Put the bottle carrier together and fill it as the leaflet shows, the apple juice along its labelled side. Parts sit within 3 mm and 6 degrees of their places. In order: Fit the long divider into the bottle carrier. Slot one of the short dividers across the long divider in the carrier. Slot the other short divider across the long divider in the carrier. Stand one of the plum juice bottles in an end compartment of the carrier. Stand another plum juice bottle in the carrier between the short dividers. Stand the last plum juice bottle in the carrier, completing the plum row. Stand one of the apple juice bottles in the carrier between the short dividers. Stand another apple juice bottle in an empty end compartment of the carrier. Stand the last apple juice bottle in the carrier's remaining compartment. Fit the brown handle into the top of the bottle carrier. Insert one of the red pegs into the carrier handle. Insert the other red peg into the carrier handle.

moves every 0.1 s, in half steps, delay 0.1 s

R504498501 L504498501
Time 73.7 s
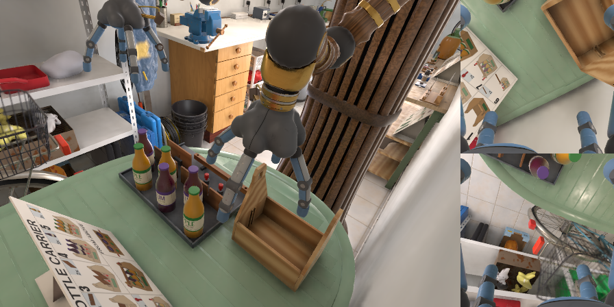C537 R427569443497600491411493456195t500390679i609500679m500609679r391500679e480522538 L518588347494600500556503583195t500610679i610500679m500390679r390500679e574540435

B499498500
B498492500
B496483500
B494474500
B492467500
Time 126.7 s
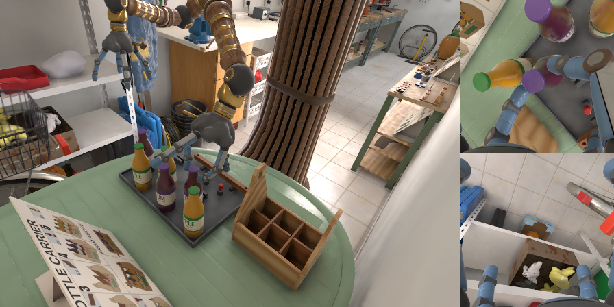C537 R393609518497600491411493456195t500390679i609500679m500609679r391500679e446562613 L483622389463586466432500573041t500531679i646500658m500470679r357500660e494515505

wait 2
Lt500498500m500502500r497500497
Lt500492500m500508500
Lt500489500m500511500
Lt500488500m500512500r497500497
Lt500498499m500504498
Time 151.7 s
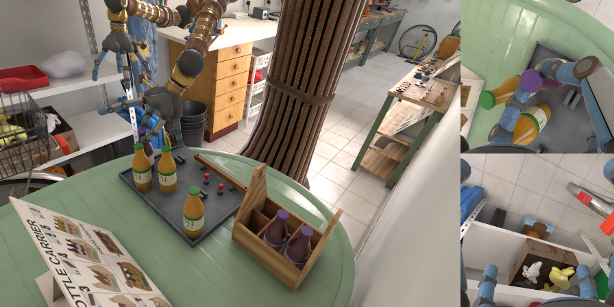C537 R393609518497600491411493456195t500390679i609500679m500609679r391500679e446561613 L436622432447582478461500592024t500521681i646500658m500477681r357500660e501517537

Lt500482486i492500506m500528479r506500505
Lt500481487i492500506r507500506
L504494501i492500506m500527482r506500504
L504488501i492500505r505500504
L508480499500498502500t500482489i492500505r505500503
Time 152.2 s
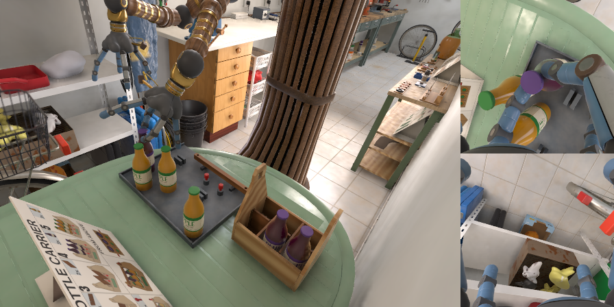C537 R393609518497600491411493456195t500390679i609500679m500609679r391500679e446561613 L436622432447582478462500592022t500521677i635500666m500479678r367500668e501517537

L518470499500496500500i492500505r507500504
L535462500500494500500i492500505r505500503
L553458499500490500500i492500504r506500503
L571458498500486500500i492500504r506500503
L585458498500484500500i493500504e502470523
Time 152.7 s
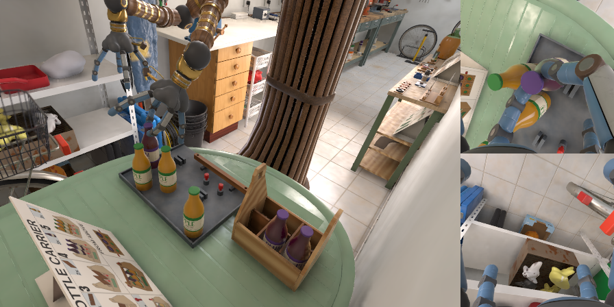C537 R393609518497600491411493456195t500390679i609500679m500609679r391500679e446561613 L445613431448582475456500590022t500521677i622500673m500479678r376500673e502512543

L597460492500482500500r505500502
L601462489500480500500i496500502m501528482r505500502
L604466483500478500500
L605468479500478500500r503500501
L604468475500478498500
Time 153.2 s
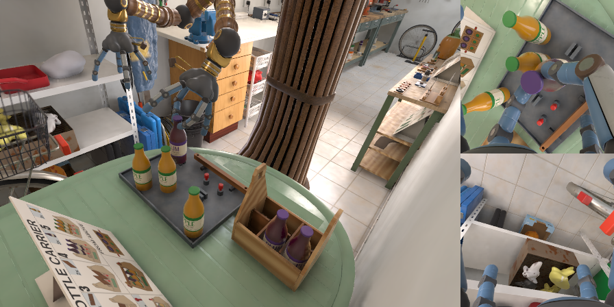C537 R393609518497600491411493456195t500390679i609500679m500609679r391500679e446561613 L471603428453581465440499580022t500521677i615500677m500479678r383500676e503507549

L604468471500478498500
L605470467500478500500e486484473
L603472465500476500500e485488467
L601472464500476498500e486492465
L602470462500478498500e483494457
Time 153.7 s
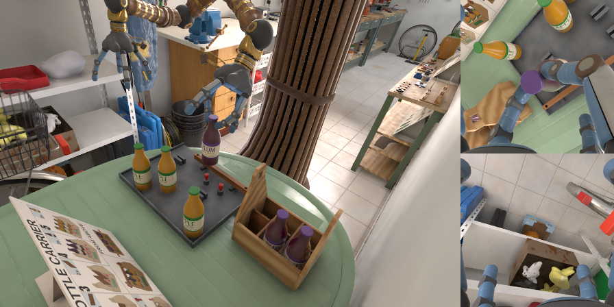C537 R393609518497600491411493456195t500390679i609500679m500609679r391500679e446561613 L500596419462582456424499565022t500521677i615500677m500479678r385500677e500505543

L602470462500478500500e480492448
L600472462500476500500e483496444
L598472460500476500500e484500437
L599474456500476498500e484500428
L596476449500474498500e483496420
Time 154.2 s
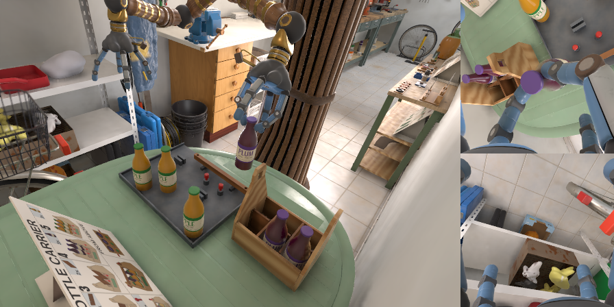C537 R393609518497600491411493456195t500390679i609500679m500609679r391500679e446561613 L527588407472582450412499547022t500521677i615500677m500479678r385500677e495505526

L589478442500472500500
L574484433500472500500
L555490428498472500500
L527500425498470500500
L495508422500470500500
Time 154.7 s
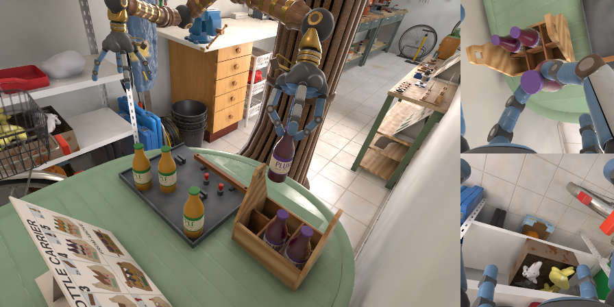C537 R393609518497600491411493456195t500390679i609500679m500609679r391500679e446561613 L547585388487582444403499522022t500521677i615500677m500479678r385500677e491502503

L466514425500474500500
L447518430498476498500e497452471
L441518441498478498500e498452473
Re496498497 L447514455498484500500e500462476
L462510471498490500500e501474480
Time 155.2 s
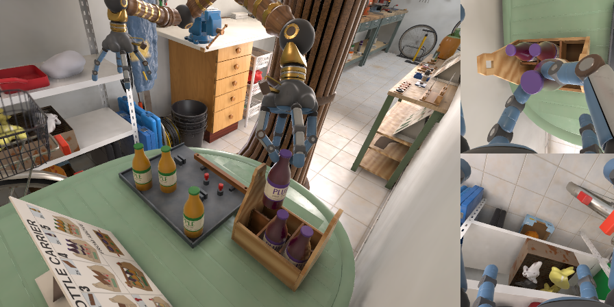C537 R393609518497600491411493456195t500390679i609500679m500609679r391500679e446561613 L536590369500582443400500499022t500521677i615500677m500479678r385500677e491491493

Re499494494 L476504486498494500500e500484488
Re499500494 L489500494e501492494
Le501498496
hold
hold
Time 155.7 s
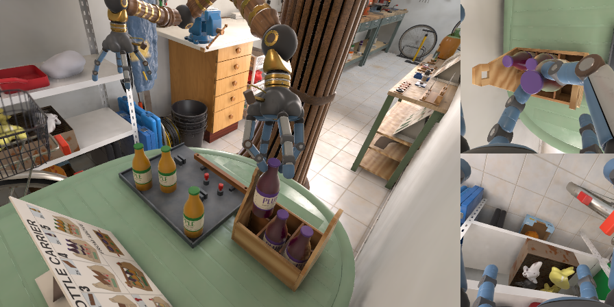C537 R393609518497600491411493456195t500390679i609500679m500609679r391500679e446561613 L531592366503582443400500495022t500521677i615500677m500479678r385500677e491488492

hold
hold
hold
L502498502
hold
hold
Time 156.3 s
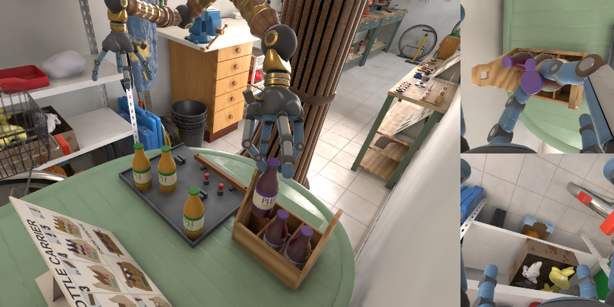C537 R393609518497600491411493456195t500390679i609500679m500609679r391500679e446561613 L531592366503582443400500495022t500521677i615500677m500479678r385500677e491489492

L504498501
hold
hold
L502500500
L500506500
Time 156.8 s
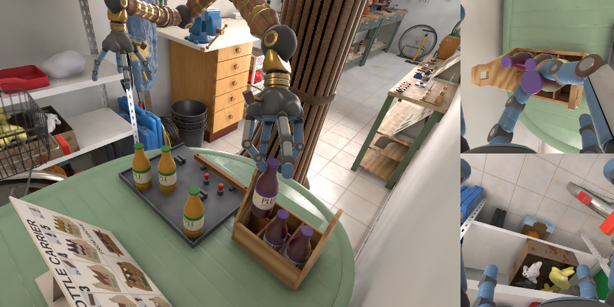C537 R393609518497600491411493456195t500390679i609500679m500609679r391500679e446561613 L531592366503582443400500495022t500521677i615500677m500479678r385500677e491489492

L500512500
L498516500
L498520500500500502500
L498520500
L496520499
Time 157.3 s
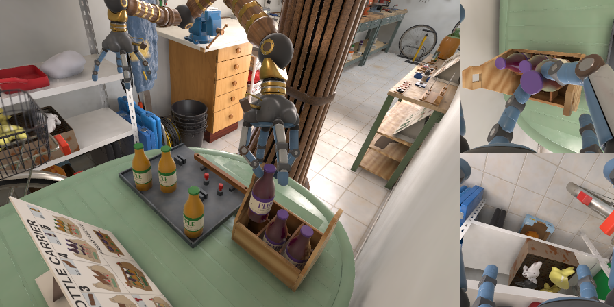C537 R393609518497600491411493456195t500390679i609500679m500609679r391500679e446561613 L529598366502582443400499495022t500521677i615500677m500479678r385500677e491493491

L496522499
L498524502
L500526502
L500530500
L504536501
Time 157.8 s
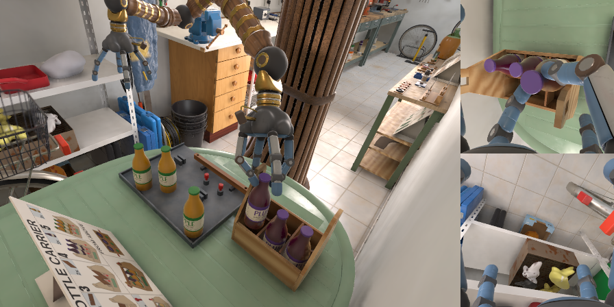C537 R393609518497600491411493456195t500390679i609500679m500609679r391500679e446561613 L528606366502582443400499495022t500521677i615500677m500479678r385500677e491499491

L504544501
L502548500
L504544503
L504538503
L504528501
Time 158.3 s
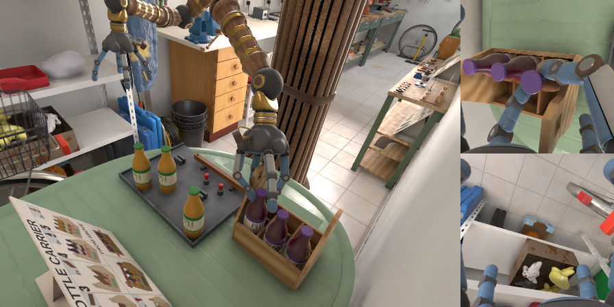C537 R393609518497600491411493456195t500390679i609500679m500609679r391500679e446561613 L528619366503582443400500495022t500521677i615500677m500479678r385500677e493510491

L502520500
L502510502
L504506503
hold
L502500500
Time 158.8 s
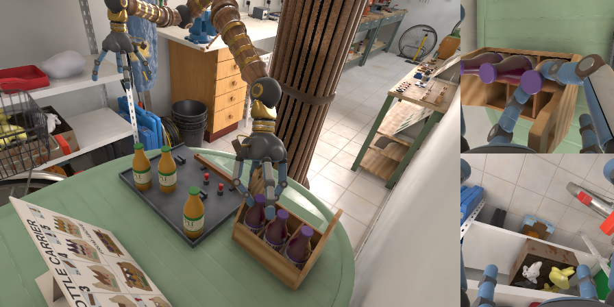C537 R393609518497600491411493456195t500390679i609500679m500609679r391500679e446561613 L528623366502582443400499495022t500521677i615500677m501479678r385500677e494513491

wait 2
L502502500t500487493m499522487
Lt500495498m500508496
Lt500501500m500499500
Lt500501500m500499500
Lt500502500m500499500
Lt500502500m500498500
Lt500506500i506500497m499494500r494500497
